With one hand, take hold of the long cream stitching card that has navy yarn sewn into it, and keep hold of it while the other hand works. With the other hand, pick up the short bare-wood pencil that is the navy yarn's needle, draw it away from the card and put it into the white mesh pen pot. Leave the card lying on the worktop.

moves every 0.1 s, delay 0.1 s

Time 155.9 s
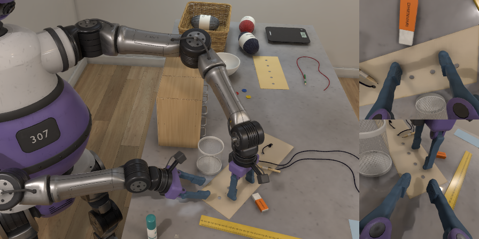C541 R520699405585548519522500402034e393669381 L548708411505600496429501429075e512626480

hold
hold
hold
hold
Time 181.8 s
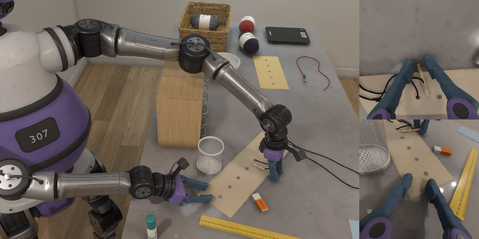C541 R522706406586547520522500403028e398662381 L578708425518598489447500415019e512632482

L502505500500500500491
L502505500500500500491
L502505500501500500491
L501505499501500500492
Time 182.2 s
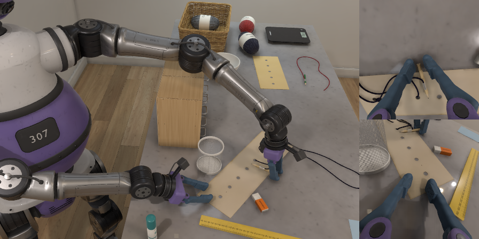C541 R522706406586547520522500403028e398662381 L578708425518598489447500415010e512632482

L502504500500500500495
hold
hold
hold
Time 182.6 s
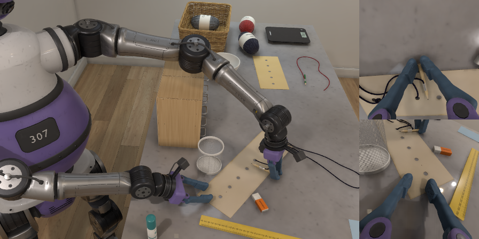C541 R522706406586547520522500403028e398662381 L578708425518598488447500415006e512632482

hold
hold
hold
hold
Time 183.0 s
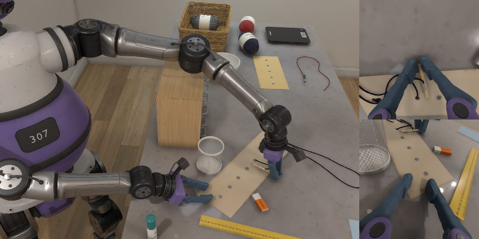C541 R522706406586547520522500403028e398662381 L578708425518598488447500415006e512632482

hold
hold
hold
hold
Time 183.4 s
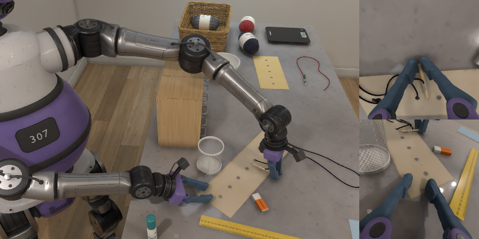C541 R522706406586547520522500403028e398662381 L578708425518598488447500415006e512632482

hold
hold
hold
L502500500
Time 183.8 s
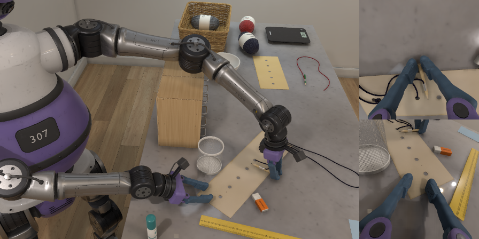C541 R522706406586547520522500403028e398662381 L578708425518598488447500415006e512632482

L502495500
L502490500
L502488500
L501486500
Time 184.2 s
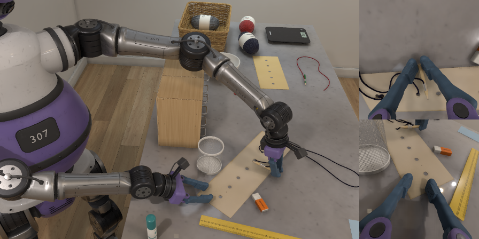C541 R522706406586547520522500403028e398662381 L578704425518598489447500415006e512630484

L501485499
L501491500
hold
L502502499
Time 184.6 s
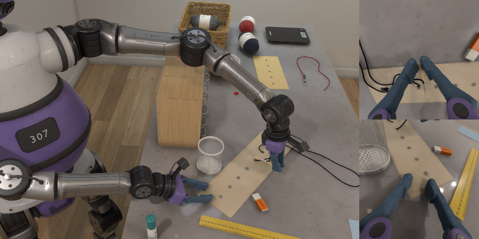C541 R522706406586547520522500403028e398662381 L578699425518598489447500415006e513627485

hold
hold
hold
hold
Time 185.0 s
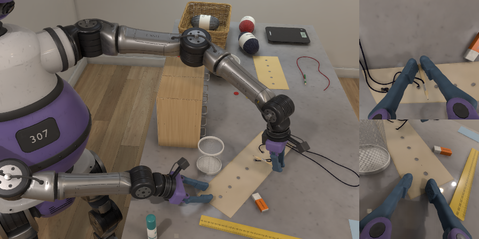C541 R522706406586547520522500403028e398662381 L578699425518598489447500415006e513627485

hold
hold
hold
hold
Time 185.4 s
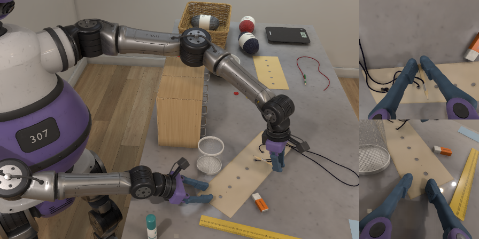C541 R522706406586547520522500403028e398662381 L578699425518598489447500415006e513627485

hold
hold
hold
hold
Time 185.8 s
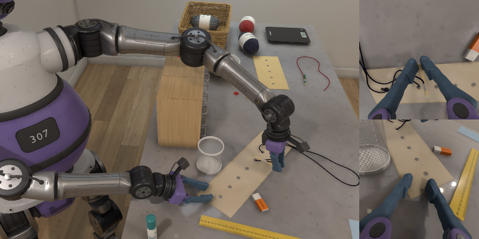C541 R522706406586547520522500403028e398662381 L578699425518598489447500415006e513627485

hold
hold
hold
hold
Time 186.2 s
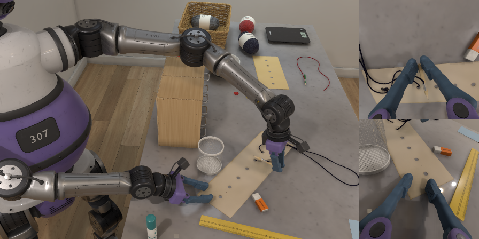C541 R522706406586547520522500403028e398662381 L578699425518598489447500415006e513627485

hold
hold
hold
hold
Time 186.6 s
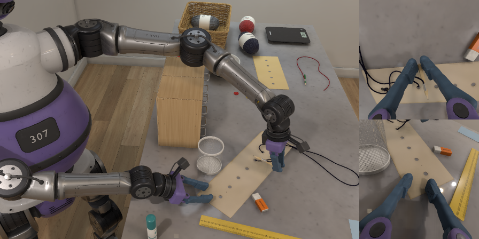C541 R522706406586547520522500403028e398662381 L578699425518598489447500415006e513627485

hold
hold
hold
hold
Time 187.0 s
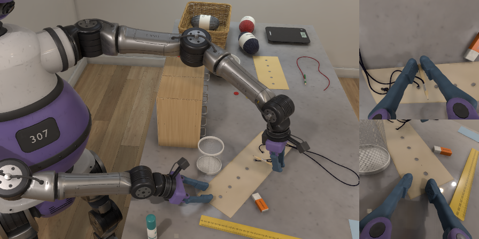C541 R522706406586547520522500403028e398662381 L578699425518598489447500415006e513627485

hold
hold
hold
hold
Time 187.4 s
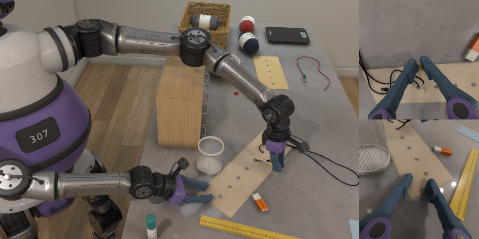C541 R522706406586547520522500403028e398662381 L578699425518598489447500415006e513627485

hold
hold
hold
hold
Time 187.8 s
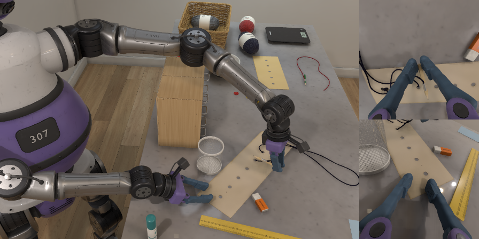C541 R522706406586547520522500403028e398662381 L578699425518598489447500415006e513627485

hold
hold
hold
hold
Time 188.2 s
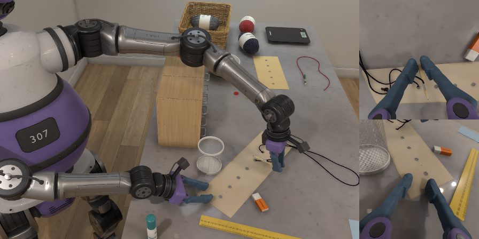C541 R522706406586547520522500403028e398662381 L578699425518598489447500415006e513627485

L496494500496506500500
L490486499493513500500
L488482500491515500500
L488481499490516500500
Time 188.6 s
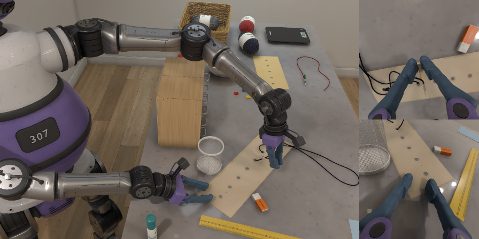C541 R522706406586547520522500403028e398662381 L574693425516596477434493425006e513625495

L487481499490516500500
L487482499491516500500
L487482499491516500500
L487482499490516500500
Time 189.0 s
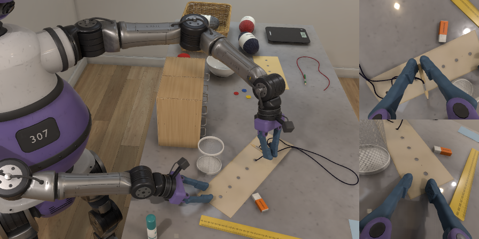C541 R522706406586547520522500403028e398662381 L568684424510591460418485445006e511624507

L487483499490516500500e497497518
L486483499491516500500
L485484500491516500500
L484486500490516501500
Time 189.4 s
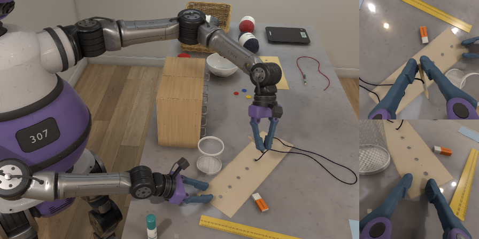C541 R522706406586547520522500403028e398662381 L561676424500584446407480470006e509623514

L483488500490516501500
L483489500491516500500
L481490500491517500500
L480492501491516500500
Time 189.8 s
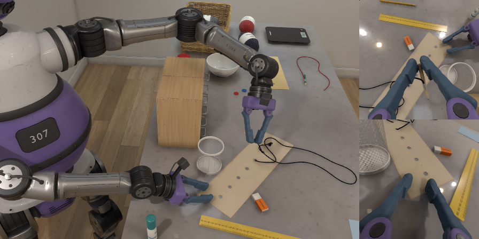C541 R522706406586547520522500403028e398662381 L552669425485576436402478497006e508624519

L479494501490516500500
L479495501490516500500
L478497501491516500500
L477498501491516500500
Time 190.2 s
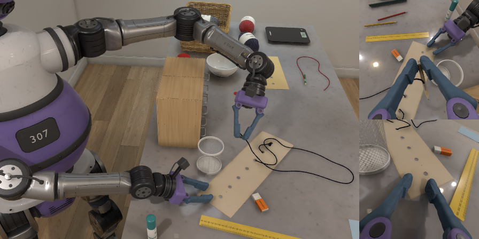C541 R522706406586547520522500403028e398662381 L542666425470566431405481524006e506625523

L476498501491516500500
L476498501490516500500
L476499502490517500500
L477499502491517500500
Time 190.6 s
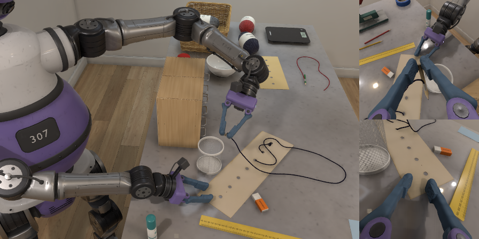C541 R522706406586547520522500403028e398662381 L530665426453556432414488549006e505627525

L476498501491516500500
L476499502491516500500
L478499502491515500500
L482499501493513500500
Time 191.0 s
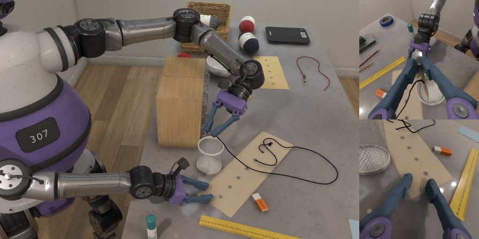C541 R522706406586547520522500403028e398662381 L519664427438548438428497570006e506628524

L490499501496508500500
L498501500
hold
hold
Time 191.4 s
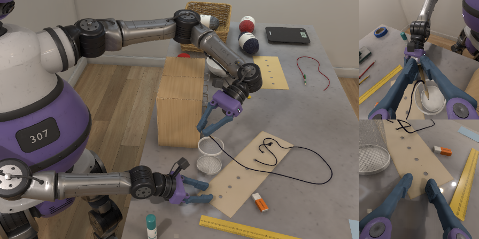C541 R522706406586547520522500403028e398662381 L516663427434546441433500575006e506628524

hold
hold
hold
hold
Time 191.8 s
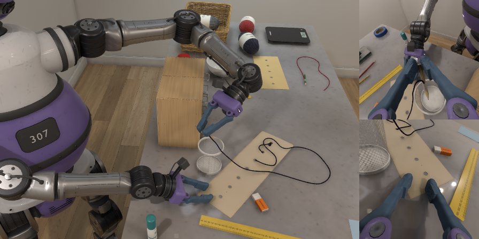C541 R522706406586547520522500403028e398662381 L516663427434546441433500575006e506628524

hold
hold
hold
hold
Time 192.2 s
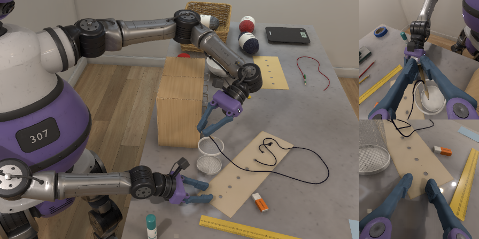C541 R522706406586547520522500403028e398662381 L516663427434546441433500574006e506628524

hold
hold
hold
R498513498500500503496 L501512500
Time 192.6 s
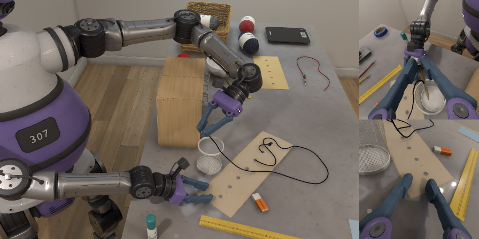C541 R522706406586547520522500403028e398662381 L516663427434546441433500574006e506628524

L501523501
L503527503e501501498
L507526504
L509526505
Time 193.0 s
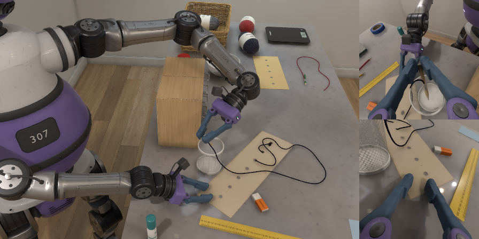C541 R522706406586547520523500403025e399662381 L517674428434546440433500574006e506629522

L508527506
L507524505
L507521504
L504513502
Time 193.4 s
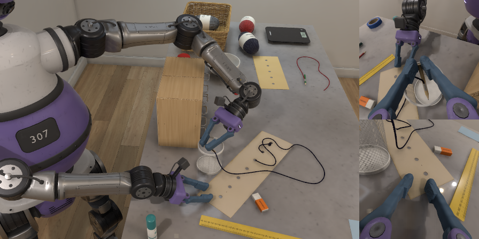C541 R522706406586547520523500403025e399662381 L520684431434545440433500574006e507633520

hold
L502501500
hold
hold
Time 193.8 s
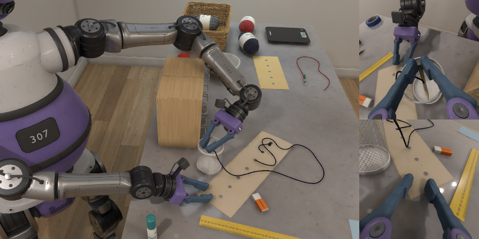C541 R522706406586547520523500403025e399662381 L520685431434546441433500574006e507633520

hold
hold
hold
hold
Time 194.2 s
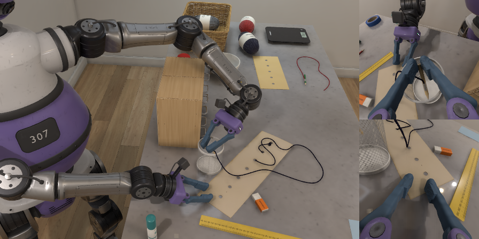C541 R522706406586547520523500403025e399662381 L520685431434546441433500574006e507633520

hold
hold
hold
hold
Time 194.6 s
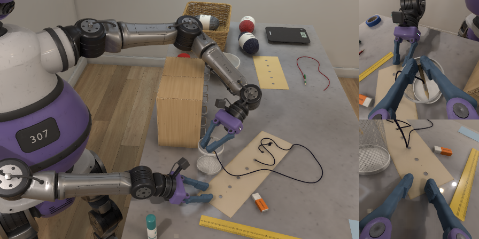C541 R522706406586547520523500403025e399662381 L520685431434546441433500574006e507633520

hold
L501502500500500500512
hold
hold
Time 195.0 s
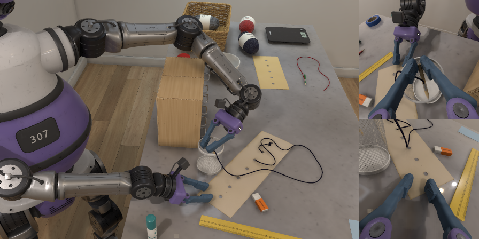C541 R522706406586547520523500403025e399662381 L520685431434546440433500574007e507633520

hold
L502499499
L503489500
L504478501500500501509
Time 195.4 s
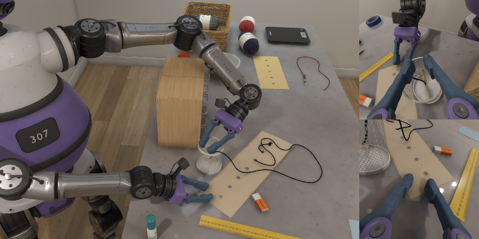C541 R522706406586547520523500403025e398662381 L520682431434546440433500574018e507632521

L507467499
L511460497500500500512
L515460496
R498513497499501503505 L516463495500500500506
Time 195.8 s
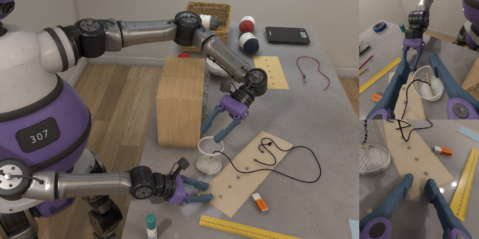C541 R522706406586547520523500403025e399662381 L524665431434546440433500574039e507629521

R498510497 L512471495
R498506497500500502508 L509481497
R498497497500500502500 L505491498
R497487498500500502503
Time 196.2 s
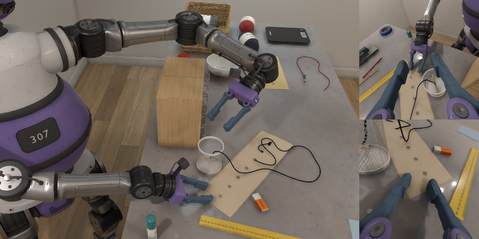C541 R522706405585548520523500403033e398662380 L528656430434546440433500574045e508627519

R491473498
R483466497
R478467495
R478471495500500500503
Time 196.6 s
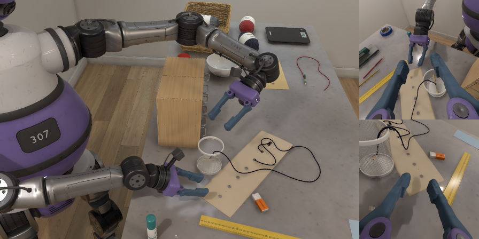C541 R515692404585549520522500403035e392662369 L528656430434546440433500574045e508627519

R483478496
R488485498500500500500
R494493499
hold
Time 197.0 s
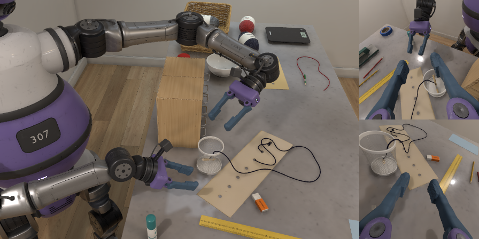C541 R510685403585549519522500402038e388662363 L528656430434546440433500574045e508627519

hold
R500500500
hold
L499499500
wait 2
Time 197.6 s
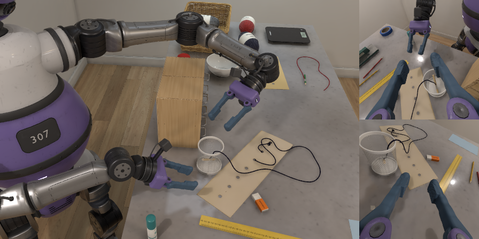C541 R510685403585549519522500402038e388662363 L528656430434546440433500574045e508627519

hold
hold
hold
hold
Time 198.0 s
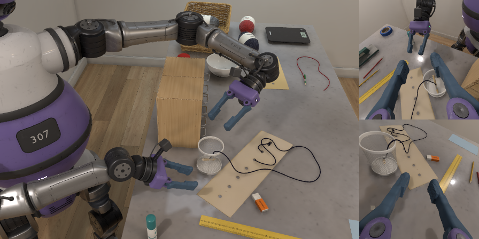C541 R510685403585549519522500402038e388662363 L528656430434546440433500574045e508627519

hold
hold
hold
hold
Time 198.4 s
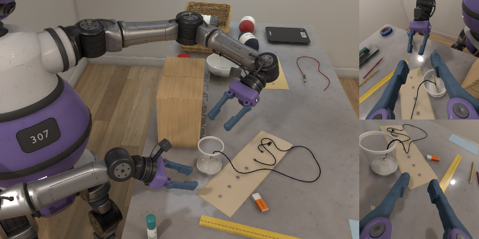C541 R510685403585549519522500402038e388662363 L528656430434546440433500574045e508627519

done
